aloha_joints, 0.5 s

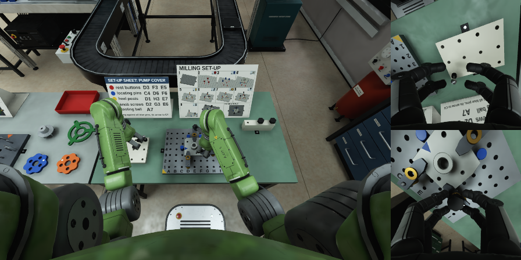R joints -23 -30 68 65 134 129 -164, 406 -61 91, 0 -1 -100, 77 -63 0, 25, tips 19 -21 146, 18 20 146, -18 21 146, -18 -20 146. L joints 17 -24 61 73 125 142 -2, 427 300 120, 0 0 -100, 34 94 0, 34, tips 19 25 131, 18 -25 130, -18 -26 131, -18 25 131. Torso joints 831. Base. Head 0 60. Camera 99 1 811, 50 0 -87, 0 -100 0
[0.290, -0.426, 1.072, 1.272, 2.179, 2.474, -0.029, 0.27, 0.019, 0.025, 0.131, 0.018, -0.025, 0.130, -0.018, -0.026, 0.131, -0.018, 0.025, 0.131, -0.401, -0.530, 1.191, 1.129, 2.330, 2.248, -2.862, 0.20, 0.019, -0.021, 0.146, 0.018, 0.020, 0.146, -0.018, 0.021, 0.146, -0.018, -0.020, 0.146, 0.831, 0.000, 0.000, 0.000, -0.001, 1.046]

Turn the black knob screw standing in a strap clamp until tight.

[0.290, -0.426, 1.072, 1.272, 2.179, 2.474, -0.029, 0.27, 0.018, 0.025, 0.131, 0.018, -0.025, 0.131, -0.018, -0.026, 0.131, -0.018, 0.025, 0.131, -0.403, -0.546, 1.221, 1.106, 2.344, 2.227, -2.900, 0.17, 0.019, -0.018, 0.146, 0.018, 0.016, 0.146, -0.018, 0.016, 0.146, -0.018, -0.016, 0.146, 0.831, 0.000, 0.000, 0.000, -0.001, 1.045]
